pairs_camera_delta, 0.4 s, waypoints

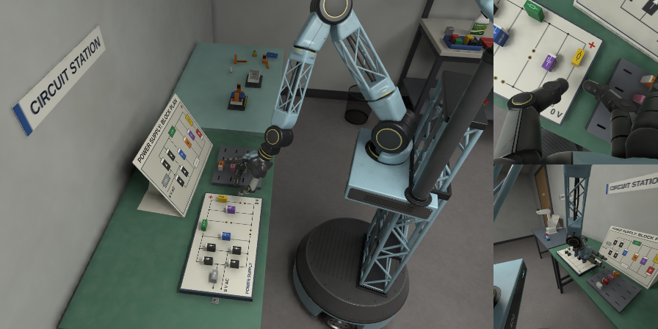R -28 87 1402, -53 68 51, -31 -71 63, 23, tips 0 -24 176, 30 125 157, 0 22 178, -30 125 157. Camera 1127, 2 -72 -70

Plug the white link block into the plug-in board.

position x=+30 y=-46 z=+52 rotation rx=+0.9 ry=-18.0 rz=-18.9 grip=+1 thumb thumb_x=+0 thumb_y=+0 thumb_z=+0 index index_x=+0 index_y=+0 index_z=+0 middle middle_x=+0 middle_y=-1 middle_z=+0 ring ring_x=+0 ring_y=+0 ring_z=+0
